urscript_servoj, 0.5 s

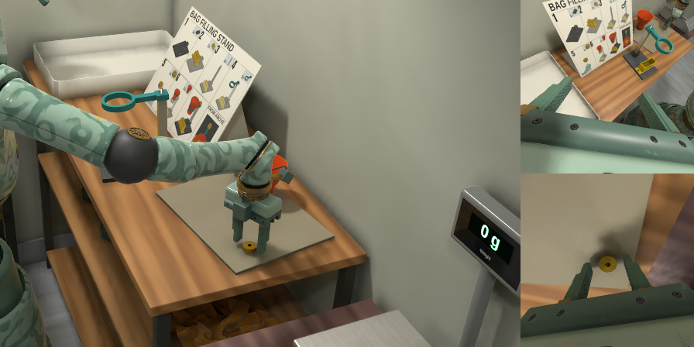R joints 80 38 -89 63 107 -88 -162, 585 -321 32, 1 0 -100, 55 -84 0, 52. L joints -49 52 83 125 145 -94 165, 309 448 308, 59 -50 -63, -67 -74 -4, 110. Torso joints 308. Camera 103 -1533 1003, 32 79 -52, 94 -33 8
servoj([1.3958, 0.6707, -1.5564, 1.0941, 1.8731, -1.5311, -2.8276]) # right
rq_move(135) # right
servoj([-0.8504, 0.9015, 1.4538, 2.1742, 2.5390, -1.6339, 2.8885]) # left
rq_move(0) # left
set_torso([0.308])

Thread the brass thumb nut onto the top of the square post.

servoj([1.3786, 0.6616, -1.5532, 1.0745, 1.8571, -1.5105, -2.8443]) # right
